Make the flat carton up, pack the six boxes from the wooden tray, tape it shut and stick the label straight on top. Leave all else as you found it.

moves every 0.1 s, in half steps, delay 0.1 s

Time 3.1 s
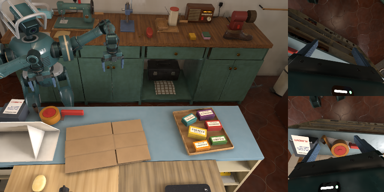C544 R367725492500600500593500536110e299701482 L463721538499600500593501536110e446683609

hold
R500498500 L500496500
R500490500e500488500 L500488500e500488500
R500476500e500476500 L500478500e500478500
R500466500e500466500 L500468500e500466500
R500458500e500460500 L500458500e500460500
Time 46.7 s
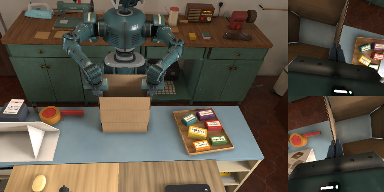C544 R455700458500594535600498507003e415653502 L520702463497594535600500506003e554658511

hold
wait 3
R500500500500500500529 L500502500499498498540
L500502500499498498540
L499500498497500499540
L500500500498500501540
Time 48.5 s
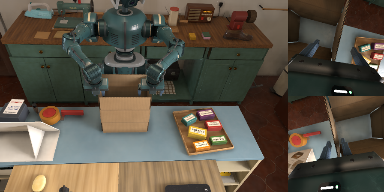C544 R455700458500594535600498507032e415653502 L519702463498594534600500507107e554658511

hold
hold
R498504501499500503500
R494508502499500506500 L500500500497500499500
R493498500499500506500 L497500499494500499500
R496472501 L494498502488500501500
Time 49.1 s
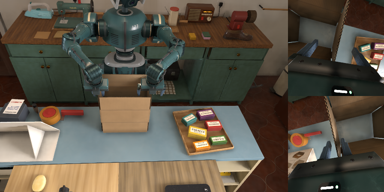C544 R454701458497594535600501507032e415653502 L519702463498595533600500507110e555658511

R498450501499498498500 L489496502483500499500
R495440503497492495500 L489494502477500498500
R487448506489482488468 L487494502476500499500
R477464513481470479500 L486494500474500498500
R471476517475460473500e401478532 L484494501474500498500
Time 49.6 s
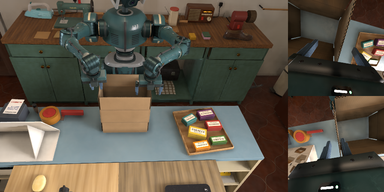C544 R452689459500596529599495516027e412648504 L517701463499599516600500507110e562657514

R467482519473454470500 L484492501474500498500
R468486521472452468500 L485492503474500500500
R470488520471452467500 L486492500474500500500
R477494515472452466500 L486494500477500498500e517486511
R486504507473452467500 L488494501480500499500
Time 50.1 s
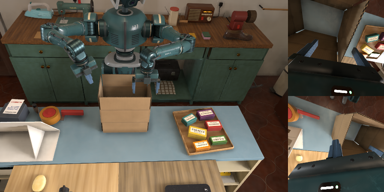C544 R444685464520598509579479558000e386647513 L513699464500600492600500507110e568654517

R496518498472452468500 L493496500484500498500
R506530491472452468500 L496498501490500499500
R514536488471452467500
R514538488471452467500
R514538488471450467500
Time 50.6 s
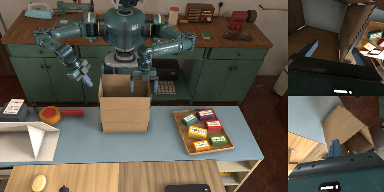C544 R445691462547588500539480590000e372658519 L511699464501598482600500507110e570652518

R514538488471450467500e489542505
R515534490473456470500e494540502
R519528492477464477500e501536497
R527520497485474484500
R535512498492486491500 L497500499
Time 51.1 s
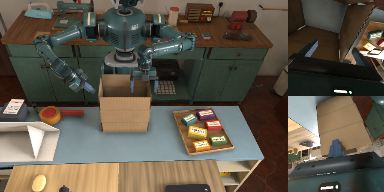C544 R449700460568573504498497600000e370670520 L511699464501598483600500507110e570652518

R540506502 L489498498
R540508502 L478500500
R538514503 L471502500
R535520503 L467502498
R533526502 L462504497
